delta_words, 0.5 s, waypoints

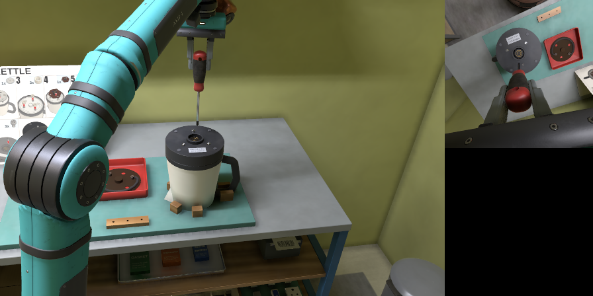R -28 395 979, 0 100 0, -100 0 -5, 31. Base. Camera 811, 4 54 84, 100 -7 0

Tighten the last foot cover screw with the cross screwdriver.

R left 10 away 14 ccw 68 close 9 B500500500
